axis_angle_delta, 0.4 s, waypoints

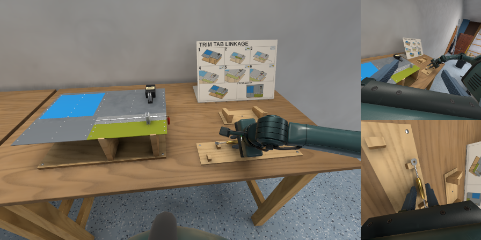R 470 -239 30, 58 1 -82, 82 2 58, 24. L 297 298 316, 57 -82 -7, -82 -58 1, 110. Base. Head -5 40. Camera 114 -7 448, 76 -7 -64, -9 -100 0

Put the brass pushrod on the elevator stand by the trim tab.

right position: 0.0 0.0 0.0; rotation: 0.41 -0.84 0.36 0.1; gripper: 0.0
left position: 0.0 0.0 0.0
base: 0.0 0.0 0.0
